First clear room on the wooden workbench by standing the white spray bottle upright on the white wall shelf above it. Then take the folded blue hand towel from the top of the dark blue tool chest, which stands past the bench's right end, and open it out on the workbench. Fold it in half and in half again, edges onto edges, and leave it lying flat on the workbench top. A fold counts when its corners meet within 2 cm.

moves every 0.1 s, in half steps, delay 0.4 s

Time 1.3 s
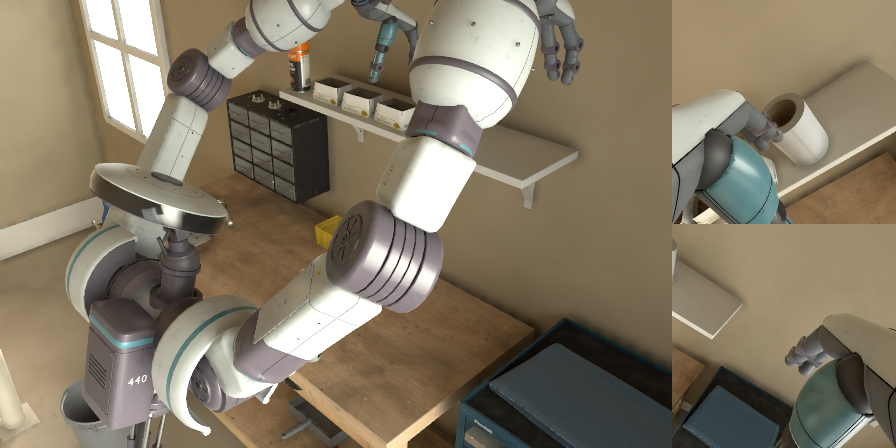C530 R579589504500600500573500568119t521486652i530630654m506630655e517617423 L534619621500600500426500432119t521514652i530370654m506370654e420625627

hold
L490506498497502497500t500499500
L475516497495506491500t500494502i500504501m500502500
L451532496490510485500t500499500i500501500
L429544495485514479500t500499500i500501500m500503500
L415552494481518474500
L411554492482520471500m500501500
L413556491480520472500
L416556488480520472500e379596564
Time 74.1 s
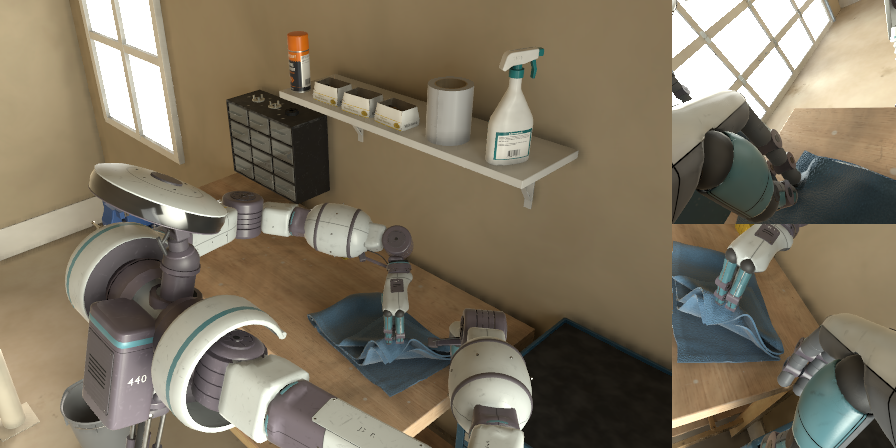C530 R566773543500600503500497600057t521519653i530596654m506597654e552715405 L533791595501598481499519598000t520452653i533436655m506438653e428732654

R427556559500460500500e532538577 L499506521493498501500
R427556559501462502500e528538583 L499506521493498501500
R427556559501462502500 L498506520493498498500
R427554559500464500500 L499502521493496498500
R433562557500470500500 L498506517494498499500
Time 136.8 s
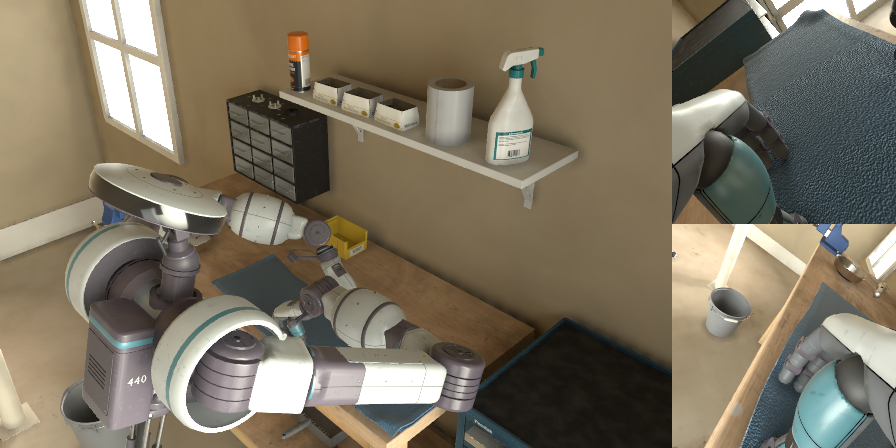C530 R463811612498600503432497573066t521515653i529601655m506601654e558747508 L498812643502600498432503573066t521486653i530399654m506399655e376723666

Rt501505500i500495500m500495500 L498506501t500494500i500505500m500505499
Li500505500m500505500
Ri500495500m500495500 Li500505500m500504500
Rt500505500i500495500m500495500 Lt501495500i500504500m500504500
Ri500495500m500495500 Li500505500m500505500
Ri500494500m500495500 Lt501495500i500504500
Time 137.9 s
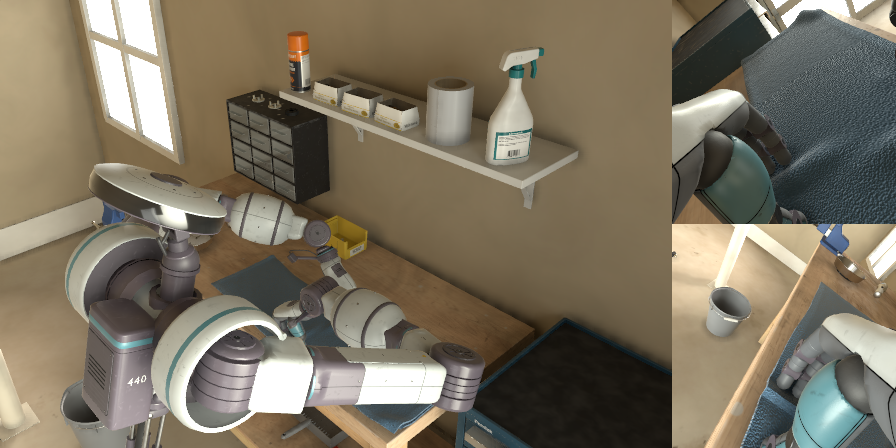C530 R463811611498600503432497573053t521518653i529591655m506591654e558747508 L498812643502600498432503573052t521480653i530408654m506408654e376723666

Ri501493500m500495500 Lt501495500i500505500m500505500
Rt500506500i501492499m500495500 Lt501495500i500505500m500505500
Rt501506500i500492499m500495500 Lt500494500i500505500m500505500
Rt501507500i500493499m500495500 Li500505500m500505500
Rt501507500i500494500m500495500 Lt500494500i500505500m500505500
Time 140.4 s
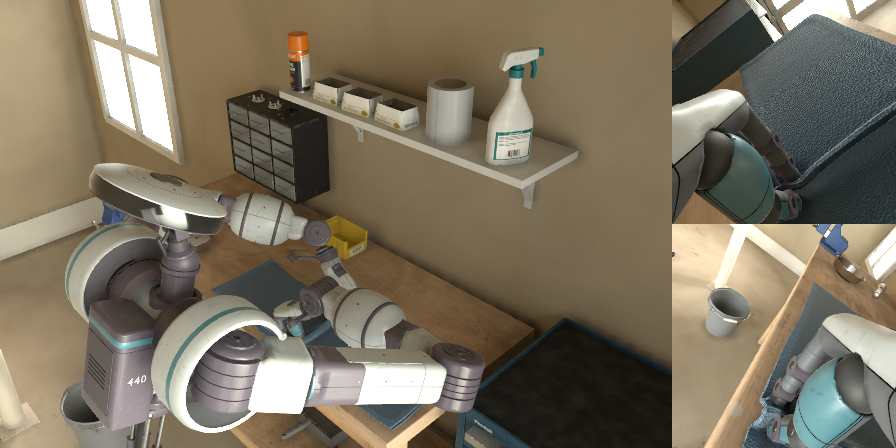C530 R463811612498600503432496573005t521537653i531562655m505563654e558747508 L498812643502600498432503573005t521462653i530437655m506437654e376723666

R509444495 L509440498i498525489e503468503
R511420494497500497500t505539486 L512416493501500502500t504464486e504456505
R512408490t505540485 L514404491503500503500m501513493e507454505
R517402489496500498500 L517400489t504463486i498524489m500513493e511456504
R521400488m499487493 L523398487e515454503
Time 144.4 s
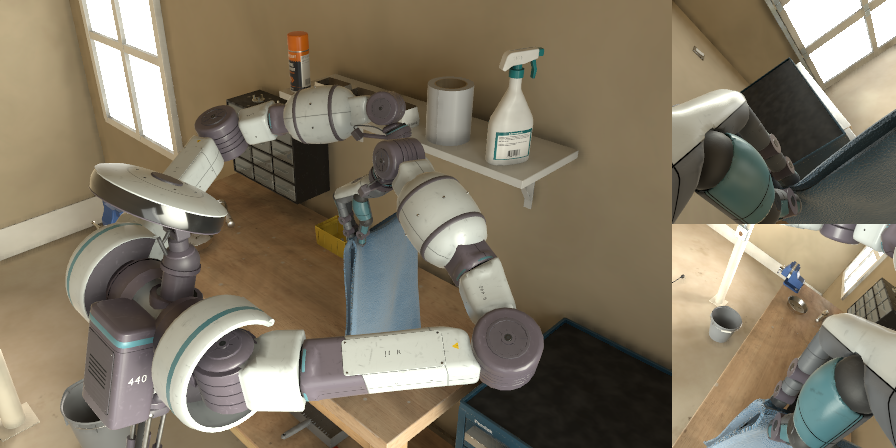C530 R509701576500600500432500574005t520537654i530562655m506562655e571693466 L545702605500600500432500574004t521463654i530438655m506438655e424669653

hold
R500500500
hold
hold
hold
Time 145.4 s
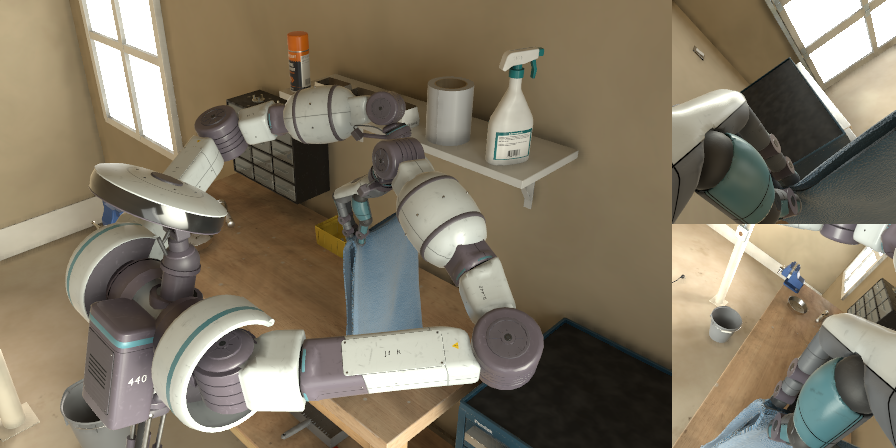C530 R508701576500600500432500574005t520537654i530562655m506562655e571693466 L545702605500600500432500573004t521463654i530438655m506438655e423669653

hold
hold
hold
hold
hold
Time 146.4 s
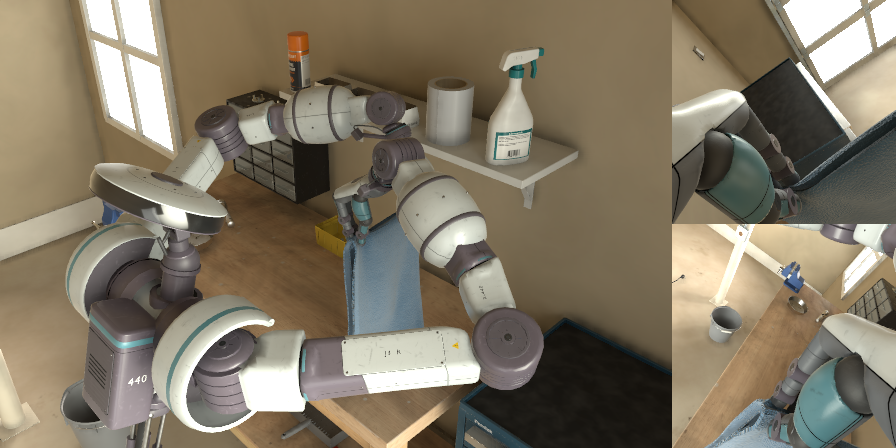C530 R508701576500600500432500574005t520537654i530562655m506562655e571693466 L545702605500600500432500573004t521463654i530438655m506438655e423669653

hold
hold
hold
hold
hold
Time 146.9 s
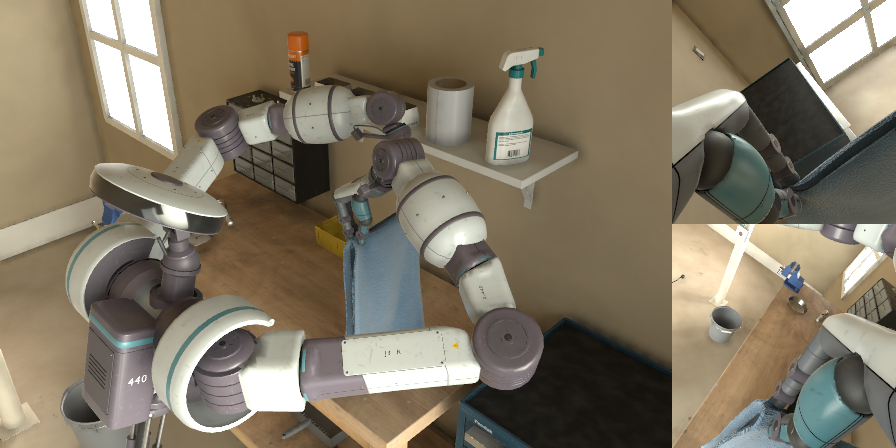C530 R508701576500600500432500574005t520537654i530562655m506562655e571693466 L545702605500600500432500573004t521463654i530438655m506438655e423669653

hold
hold
hold
hold
hold
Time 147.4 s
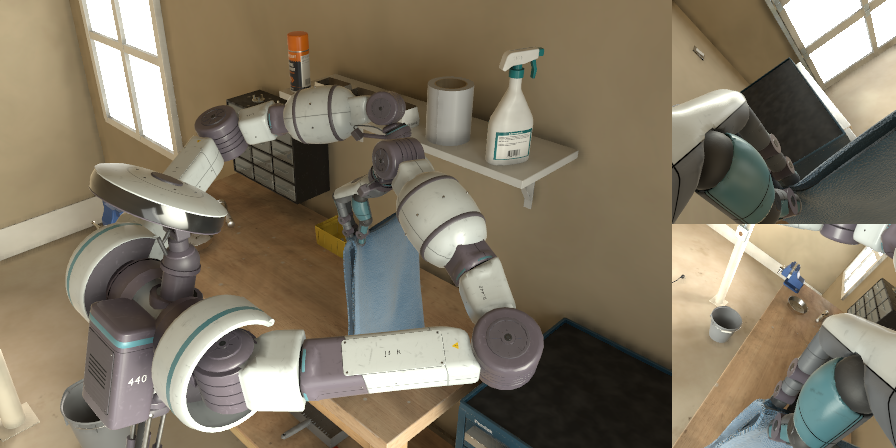C530 R508701576500600500432500574005t520537654i530562655m506562655e571693466 L545702605500600500432500573004t521463654i530438655m506438655e423669653

hold
hold
R495508504 L497506505
R490518510 L490516510
R479532522 L478532523
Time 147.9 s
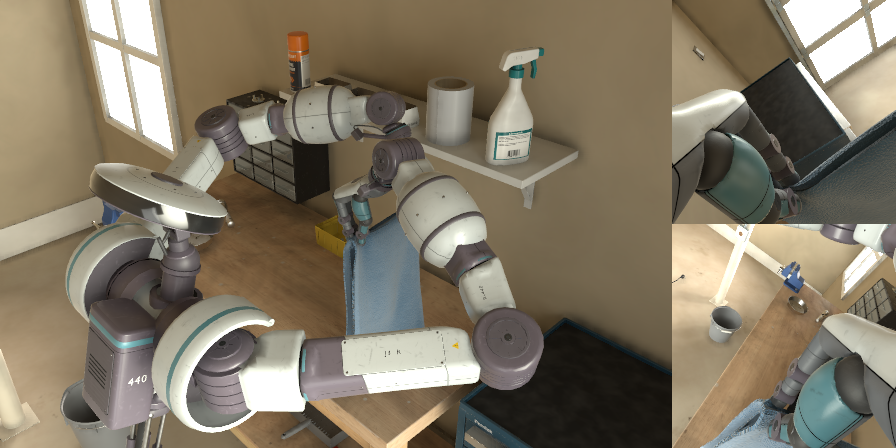C530 R508701576500600500432500574005t520537654i530562655m506562655e571693466 L545702605500600500432500573004t521463654i530438655m506438655e423669653

R468542534e501508533 L468544534499500498500e461526521
R454550548499500498500e499504552 L455550549496500498500e446532528
R444550558497500497500e497500569 L445550560496500498500e434538530
R438544566496500495500e491496587 L437544569495500497500e426542532
R433538570496500495500e487492595 L433540570495500494500e420544529
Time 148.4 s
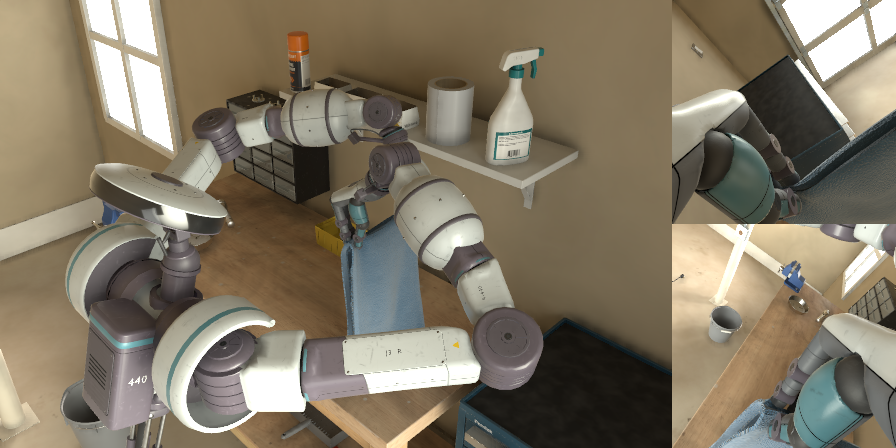C530 R506705578500600500432500574005t520537654i530562655m506562655e571694468 L542706608500600500432500574004t521463654i530438655m506438655e421671655

R431536571495500494500e482490602 L433536572495500494500e418542525
R430538569495500494500e478492603 L433540570493500495500e421544520
R433542570495500494500e474494598 L434542568493500495500e424542518
R436546567496500495500e471496595 L436546567493500495500e425544512
R438554563495500494500e468502590 L439554565493500495500e432546511
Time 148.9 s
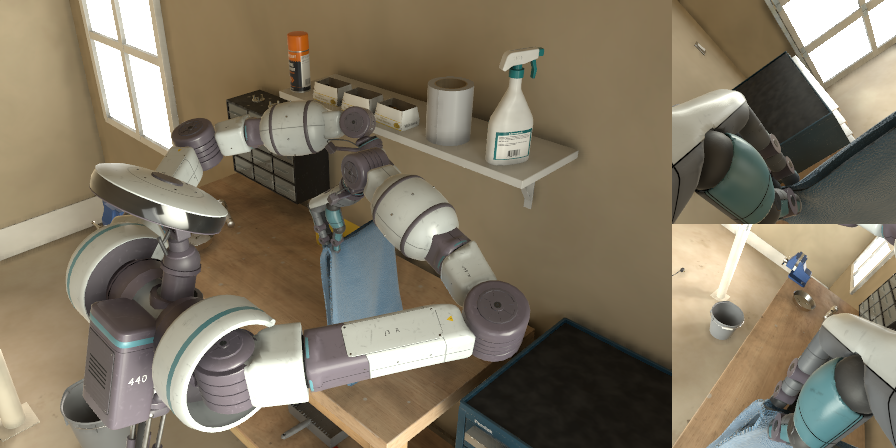C530 R492717594503600496432505573005t520537654i530561655m506562655e570694487 L528717624504600496432505573004t521462654i530438655m505438655e404681663

R441558561495500494500e465506587 L442560562493500495500e434546507
R443562559495500494500e463508584 L444562561493502495500e436544503
R444566558495500494500 L444566561493502495500e439544501
R444568558495500494500 L445568560492500493500e442544498
R446568557495500494500 L447568558492500493500e443542497
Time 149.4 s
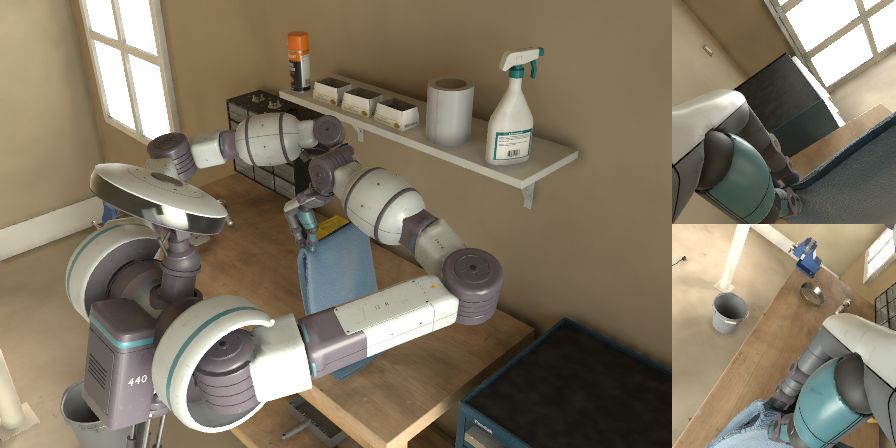C530 R475730612509599490433513573005t520536654i530561654m506561655e562693516 L511731642510599490433514573004t521462654i530438655m505438655e381695667

R446570557495500494500t506541484 L447572556492500493500e451540496
R449574554494500492500 L449574554493500495500
R449572554495500491500 L452572555494500492500
R449574554497500493500 L450572556494500492500
R447576553495500494500e439526567 L447576553492500493500e465534492
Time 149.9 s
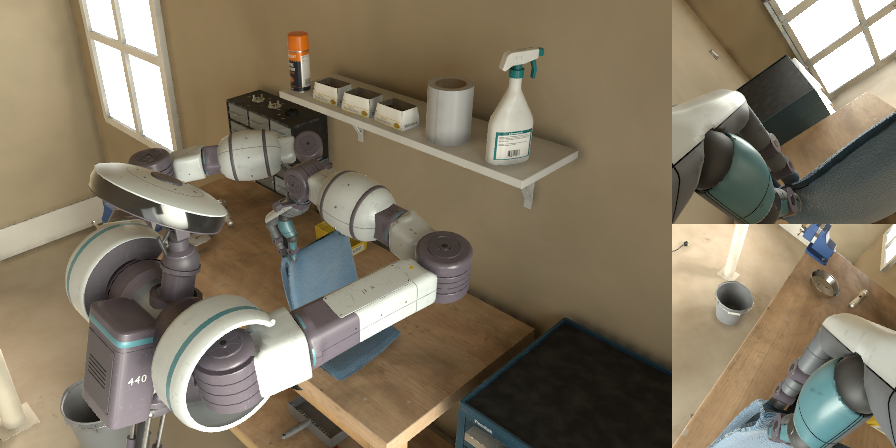C530 R461748626513598484433521572004t520536654i530561654m506561655e551697537 L498748657515598484434522572004t521461654i530437655m505438656e366706667

R449574554494500492500e435524566 L449574554492500493500e471528493
R449574554494500492500e432524565 L450574553492500493500
R449576554494500492500e429530562 L449576554492500493500
R449574554495500494500e427554559 L449574554492500493500
R449572554495500494500e422570553 L450572556494500492500
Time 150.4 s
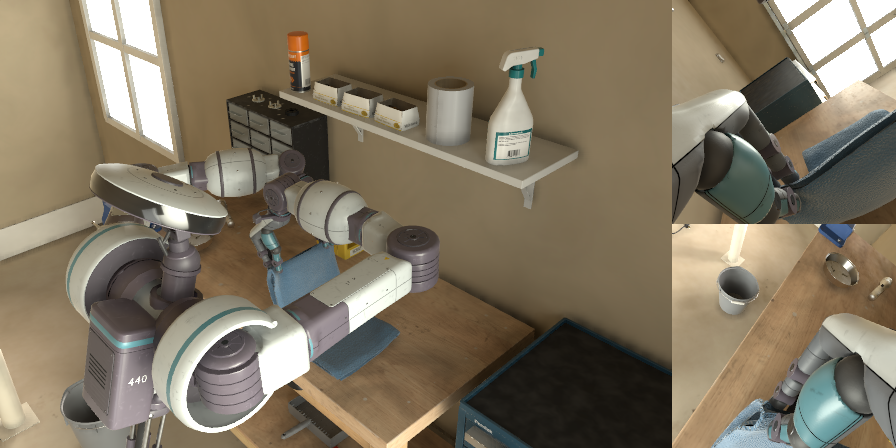C530 R450764639519596479435528570004t520536654i530560654m506561654e540703552 L486765669520595478435530570003t521461654i530437655m505438656e358714666

R449574551495500494500e421566549 L452576552493500495500
R452570552495500494500e418562545 L453570551493500495500
R455566546495500494500e422566537 L457566545495500497500
R459562541498500494500e427556531 L460562540496500495500
R465550536499500496500 L468550536497500497500e507540492
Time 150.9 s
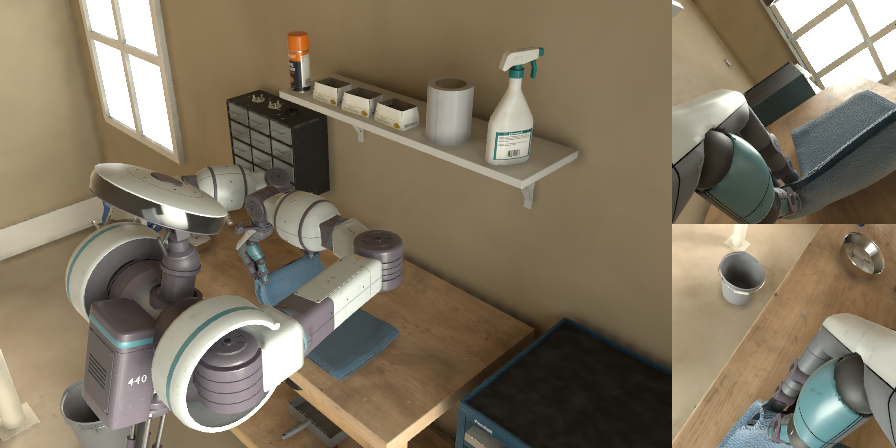C530 R437785654525593472437537568004t520536654i530560654m506560654e518717570 L473785684527592471438539568003t521461653i530437655m505437656e353723663

R471546531499500496500e440538518 L471548531497500497500e511548491
R475542526e448550512 L475544526e511546491
R479536522499500498500e455540508 L479536522499500498500
R485524517e469520507 L487524516
R490516510 L492516509
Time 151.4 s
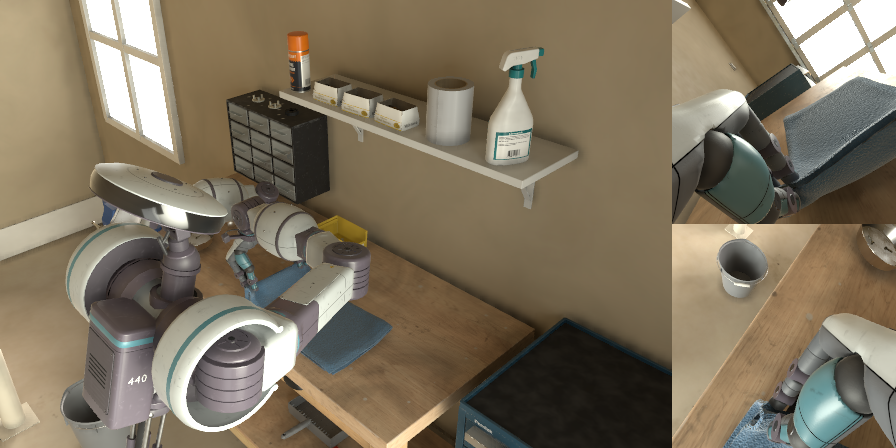C530 R427799664528591469438542567004t520536654i530560654m506560654e500729577 L463800693530590467439544566003t521461653i530436655m505437656e355732662

L497506505500500500500
R498502501
L500500500
hold
R499500498499500498500
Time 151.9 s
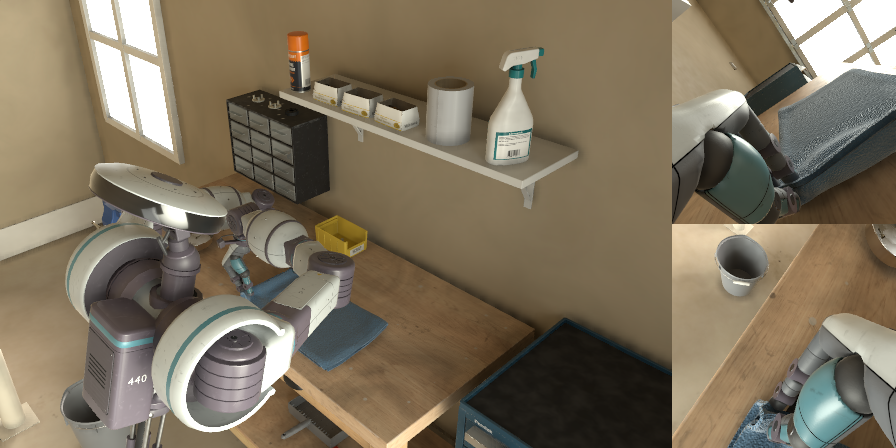C530 R424805667529590468439543566004t520536654i530560654m506560654e493735579 L460806697531589467439545566003t521461653i530436655m505437656e357736661

hold
hold
R500500500t505538487i499483492m500493496 Lt504468488i498521490m501510493
Rt503519494i500502499m499509499 Lt502487495i500499499m500493498
Rt502495499i501525501m500524501 Lt500509499i499480500m501480500
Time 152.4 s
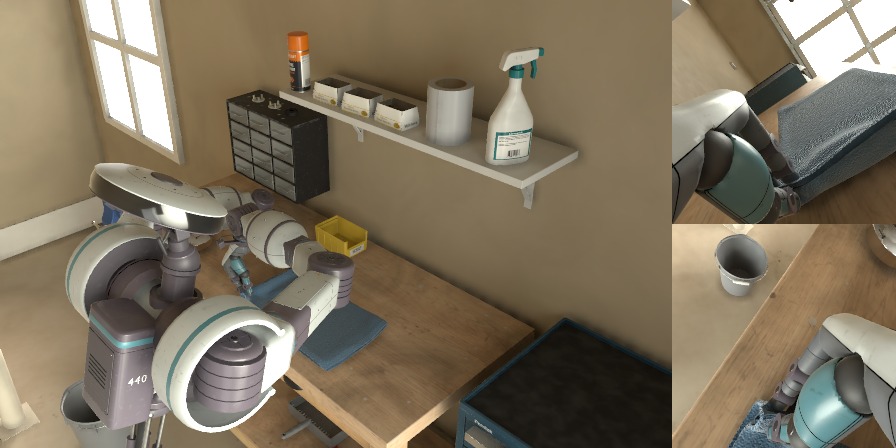C530 R424805667529590468439543566004t520536654i530560654m506560654e492735579 L460806697531589467439545566003t521461653i530436655m505437656e357737661

Rt502485500i502529501m501529502 Lt499519500i499474499m501478499
Rt502481500i500525499m501523500 Lt500522501i498475498m501482498
Rt501488500i500515499 Lt500513501i499485499m500486499
Rt500497499i500505499m500504499 Lt500503500i499496499m500492500
Rt500501500i500501500 Li500501500m500496501
Lt500498500
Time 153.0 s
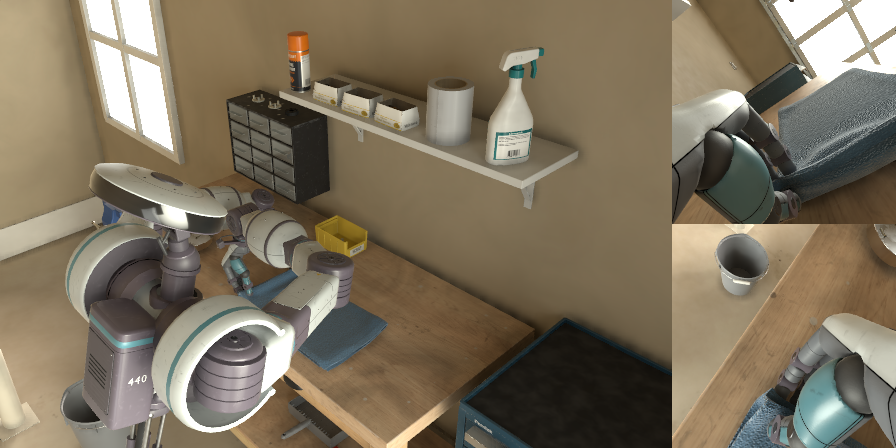C530 R424805667529590468439543566037t521528654i530585655m506586655e492735579 L460806697531589467439545565035t521471653i531415655m506416655e357737661

hold
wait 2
R500484500501500502500 L500492500
R498466501503500503500 L498484501501500502500
R502436499507500505500 L497468503503500503500
R507420492508502507500 L495456504505500503500
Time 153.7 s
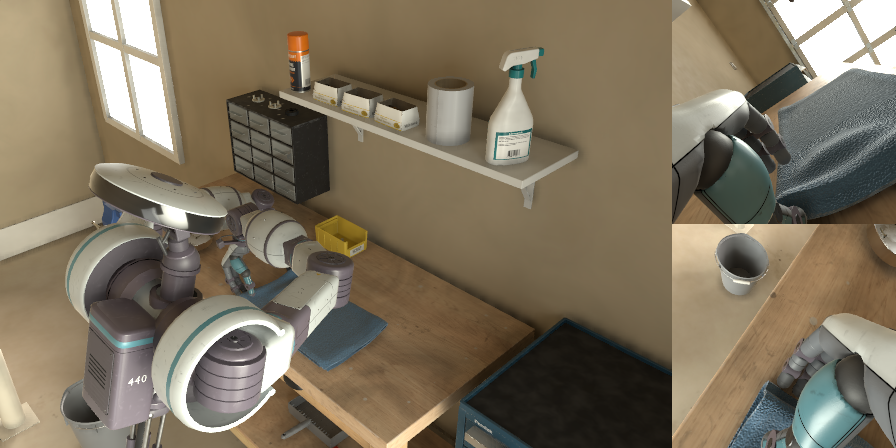C530 R424805667529590468439543566051t521523653i530594654m506594654e492735579 L460806697531589467440545565050t522477653i530407654m506406655e357737661

R523422471512504511500e577474474 L494448505507500505500
R540440447513506513500 L494446505507500505500
R562462424517506515500 L492448506505500506500
R574476410518508516500 L488448507505498506500
R577484402519510518500e637530392 L479454506505496506500e473468499
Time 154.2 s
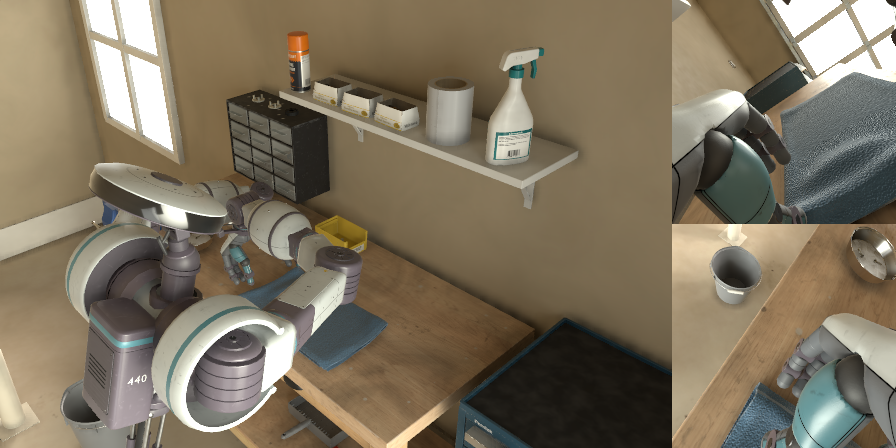C530 R425790666525593474438536569051t521523653i530594654m506594654e501730577 L459797698529591469439542567050t522477653i530407654m506406655e354732662

R578486399517510517500e626530383 L467460506505494506500
R576484400518510516500e614530374 L458464508505492506500
R575488398517510517500e602536366 L454470509505492506500
R576488400518510516500e593536358 L456470510504492505500
R576490400518510516500e584538350 L456470510504492505500
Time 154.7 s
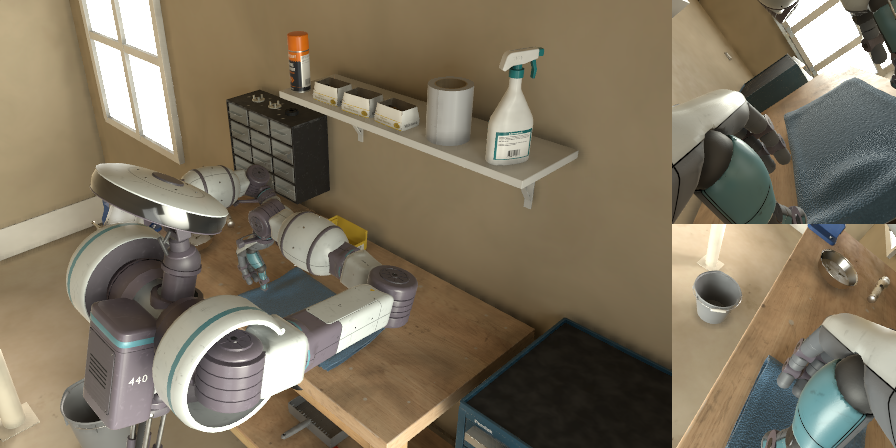C530 R441783645511599489439515578051t521523653i530594654m506594654e534734553 L455786700524594475435535567050t522477653i530407654m506406655e348725662

R573498400520510515500e573542338 L456468510505492506500
R571508397523512515500e558548327 L455468508505492506500
R567520395526516513500e543554311 L455468508505492506500
R563530393528520513500e524560298 L455470508505492506500
R560532393530522512500 L456468510507492505500
